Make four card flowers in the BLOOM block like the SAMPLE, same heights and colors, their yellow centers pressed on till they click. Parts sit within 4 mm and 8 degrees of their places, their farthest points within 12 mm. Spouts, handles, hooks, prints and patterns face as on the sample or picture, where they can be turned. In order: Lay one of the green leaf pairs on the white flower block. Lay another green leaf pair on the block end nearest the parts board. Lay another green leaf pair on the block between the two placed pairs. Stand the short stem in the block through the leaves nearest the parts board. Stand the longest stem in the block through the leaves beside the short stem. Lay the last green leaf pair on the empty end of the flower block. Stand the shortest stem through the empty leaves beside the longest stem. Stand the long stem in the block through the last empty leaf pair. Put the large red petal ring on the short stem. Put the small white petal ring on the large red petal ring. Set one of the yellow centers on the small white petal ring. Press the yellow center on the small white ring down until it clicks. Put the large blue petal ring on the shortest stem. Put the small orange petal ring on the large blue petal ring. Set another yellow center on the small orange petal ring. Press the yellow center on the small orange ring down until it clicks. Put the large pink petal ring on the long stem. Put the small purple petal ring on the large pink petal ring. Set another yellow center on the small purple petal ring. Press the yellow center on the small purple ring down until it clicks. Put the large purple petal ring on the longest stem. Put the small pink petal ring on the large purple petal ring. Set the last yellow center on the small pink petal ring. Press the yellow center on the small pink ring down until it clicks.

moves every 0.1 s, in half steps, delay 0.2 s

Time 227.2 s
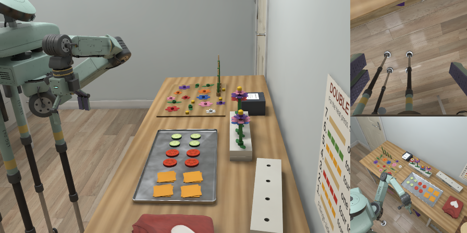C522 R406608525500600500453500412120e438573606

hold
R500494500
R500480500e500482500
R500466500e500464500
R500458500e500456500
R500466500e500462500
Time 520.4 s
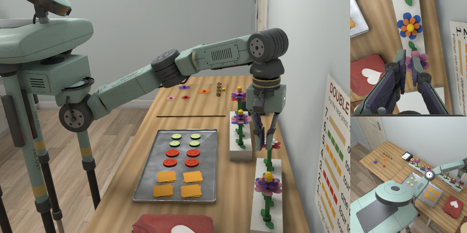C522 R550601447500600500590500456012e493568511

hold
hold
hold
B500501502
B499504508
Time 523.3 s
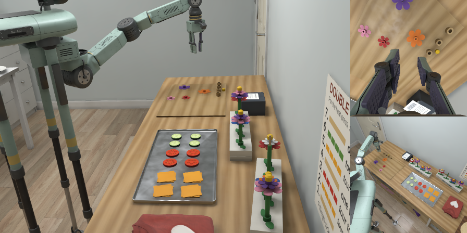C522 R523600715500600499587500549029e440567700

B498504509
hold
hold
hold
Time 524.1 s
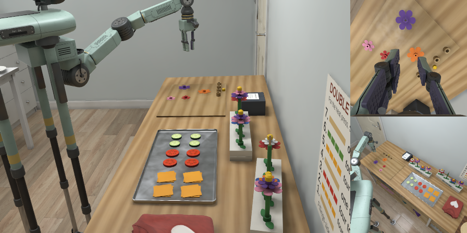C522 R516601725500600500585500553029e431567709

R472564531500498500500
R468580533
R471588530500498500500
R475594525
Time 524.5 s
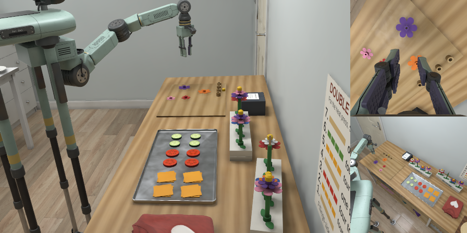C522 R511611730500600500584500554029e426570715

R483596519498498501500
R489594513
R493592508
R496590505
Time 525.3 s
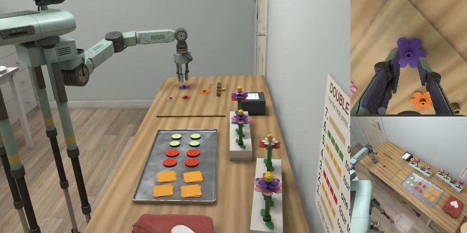C522 R505649736499600499583501555029e416588728

hold
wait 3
R502500499
hold
hold
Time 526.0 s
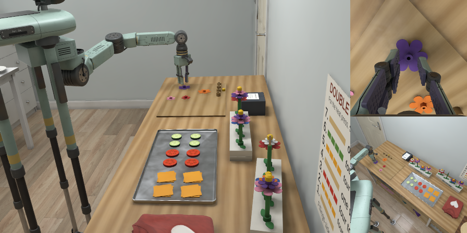C522 R506650736499600499583501555029e416588728

hold
R501514497502500499500
R501530497
R502534499
R500528500
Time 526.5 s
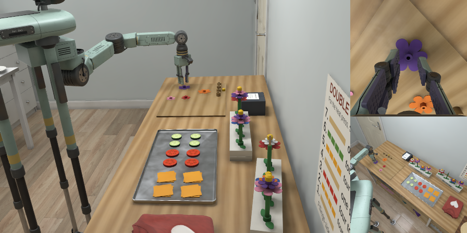C522 R506652735500600500583500555029e416589728

hold
R500504500
hold
R500502500499500498490
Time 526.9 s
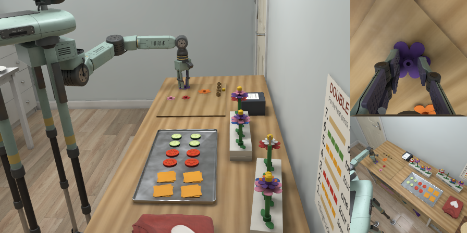C522 R506656735500600500583500555029e416591728

R500500500499500498490
R500500500500500500480
hold
hold
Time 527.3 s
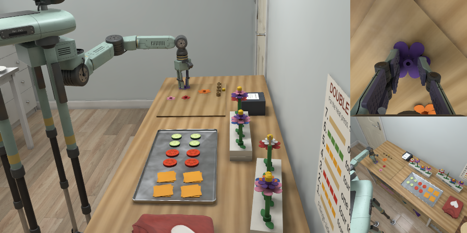C522 R506656735501600500583500555029e415591728

hold
hold
hold
hold
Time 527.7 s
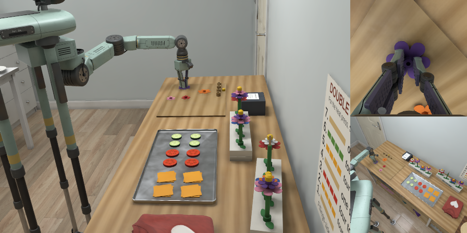C522 R506656735500600500583500555013e416591728

hold
R500474500500504500500
R500444500500506500500
R500416500500510500500
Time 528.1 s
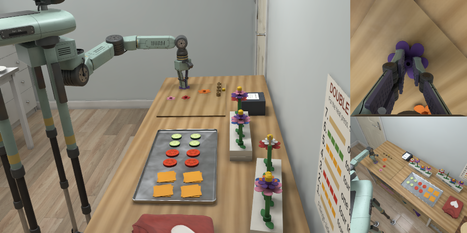C522 R506656735500600500583500555012e416591728

R500406500500514500500
R499400498500516500500
R497396499500516500500
R496398497501516502500
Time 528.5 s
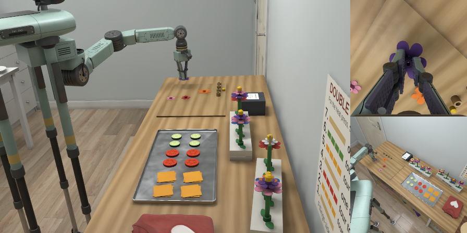C522 R506638735501600500588499547011e416582726

R496398497501516502500
R494402494498516501500
R493408495498516501500
R492428498500512500500
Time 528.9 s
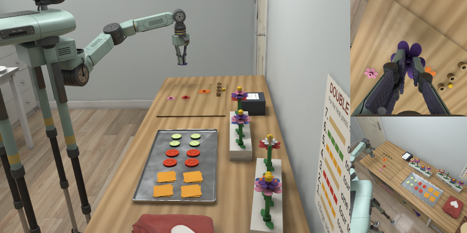C522 R505618735500600500592500538010e417574723

R495450496500508500500
R497476499
R500492500
hold
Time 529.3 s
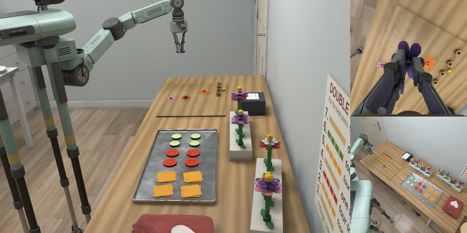C522 R504602734500600499596500529010e419567718

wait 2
B500499499
B501497495
B502493486
B503488476
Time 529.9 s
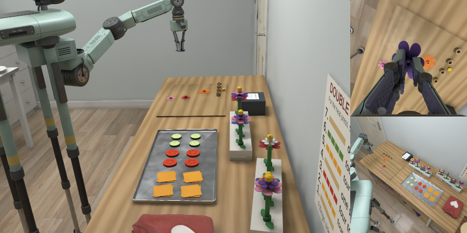C522 R505601733500600499596500529010e420567718

B504483466
B505478458
B506474449
B507470441
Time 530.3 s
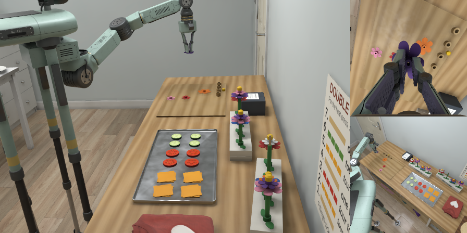C522 R520601711500600499598500519010e434567704

B508467435
B508463429
B508462426
B508461423
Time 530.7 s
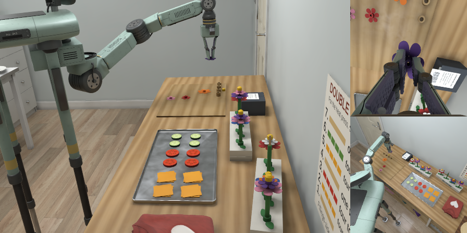C522 R543601671500600499600500503010e454567683

B508461423
B508460422
B508460423
B508461424
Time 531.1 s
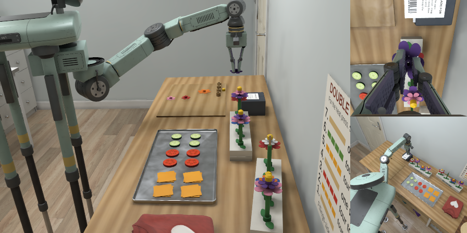C522 R565602601500600500597500477010e483567630

B508463428
B507467435
B507469439
B506474448
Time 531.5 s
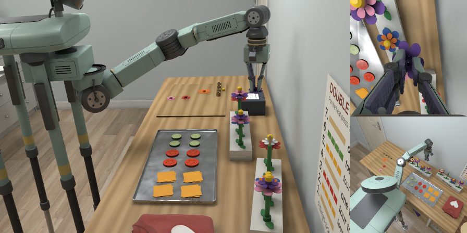C522 R568601540500600500590500457010e495567585

B506477455
B505482464
B503486473
B502492484
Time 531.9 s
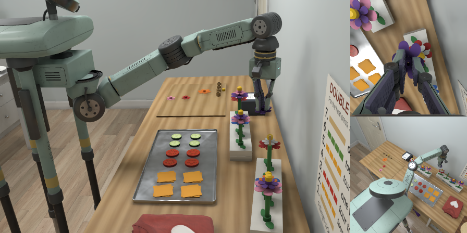C522 R563601501500600500583500445010e497567556

B501497494
hold
hold
hold
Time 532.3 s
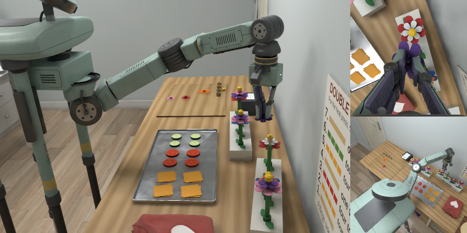C522 R562601493500600500582500442010e497567550

hold
hold
hold
R496506489500502500500
R490514478500504500500
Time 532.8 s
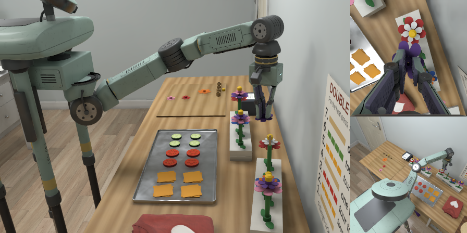C522 R562601493500600500582500443010e497567551

R489516476500504500500
R491512480
R495506487500502500500
hold
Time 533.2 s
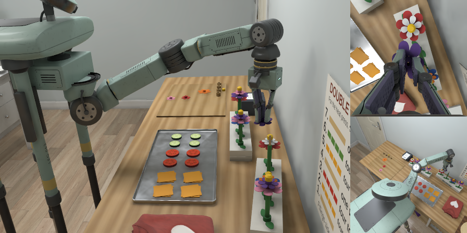C522 R560604490500600500581500441010e498568550

hold
hold
hold
hold
R501502502
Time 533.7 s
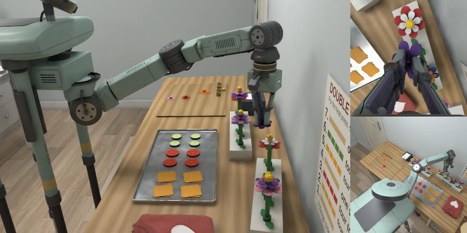C522 R559604488500600500580500440010e498569549

hold
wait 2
R505500472
R511502446
R513512440
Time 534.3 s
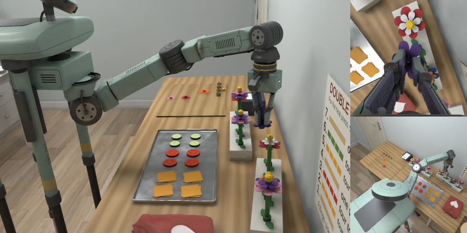C522 R560605488500600500580500440010e498569547

R511518453
R507512476
hold
hold
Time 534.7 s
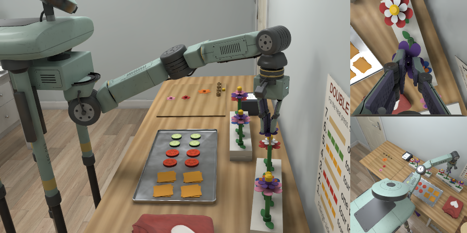C522 R562607477499600500580500440010e499571536

hold
R499504498
R499506498
R500510500
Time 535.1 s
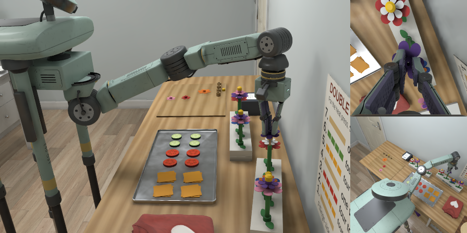C522 R562607477500600500580500440010e499571536

R500510500
hold
R500508500
hold
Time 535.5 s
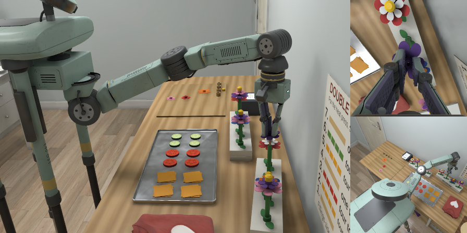C522 R562608477500600499580500440010e499572537

hold
hold
hold
hold
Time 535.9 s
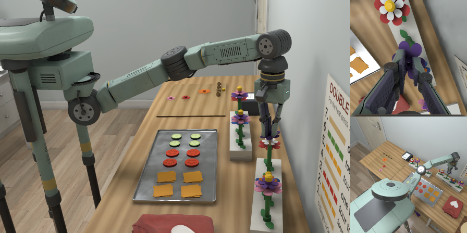C522 R562608477500600499580500440010e499572537

hold
R502508499
hold
R500506500
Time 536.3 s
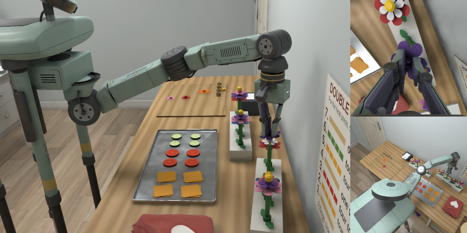C522 R562608477500600500580500440011e499572537

hold
hold
hold
hold
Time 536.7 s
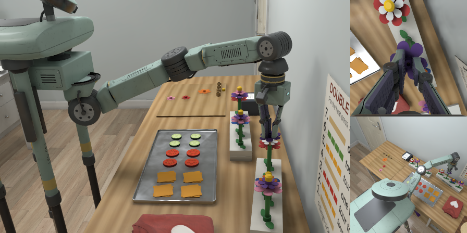C522 R562610477500600500580500440011e500572538

R500504500
R500508500
R500510500
R500510500
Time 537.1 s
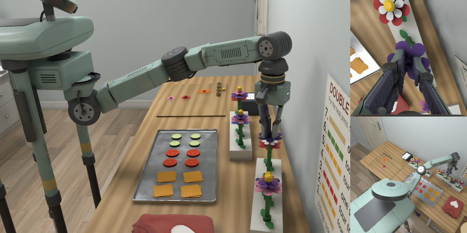C522 R562610477500600500580500440013e500572538

R500510500
R500510500
R500510500
R501508502
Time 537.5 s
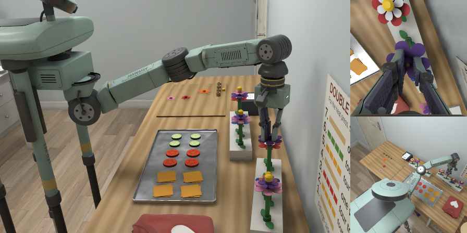C522 R562612477500600500580500440013e500573538

R501508502
R500508500
R499510498
R499510498
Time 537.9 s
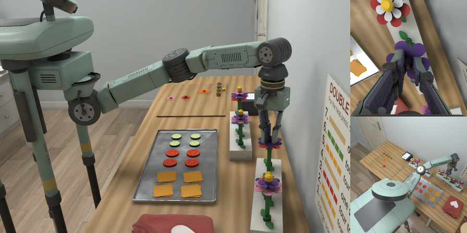C522 R562614477500600500580500440013e500574539

R500506500
R500502500500500500514
hold
hold
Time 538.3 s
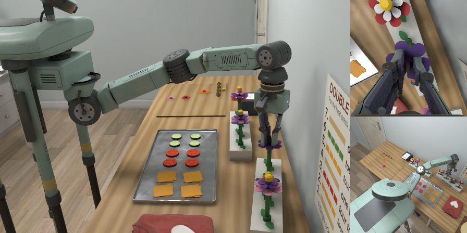C522 R562616477500600500580500440013e501575540

hold
hold
hold
R500468504
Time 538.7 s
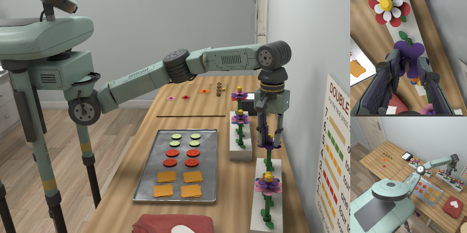C522 R562616477500600500580500440027e501575540

R498436513
R486422537500498500500
R476430565500496500500
R470458591500494500500
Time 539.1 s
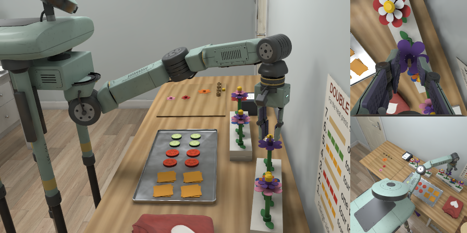C522 R562609478500600500580500440027e500572539

R464488604500494500500
R463512607500494500500
R464520609501492502500
R462524610501492502500
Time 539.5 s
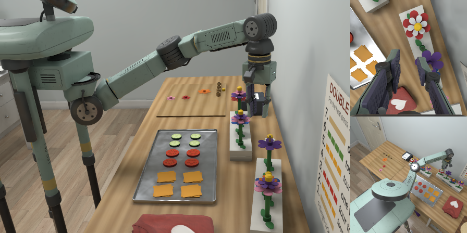C522 R556600495501600500582499443027e495566557

R461524608501492502500
R463524607499492503500
R464524609499494503500
R464524609501494502500
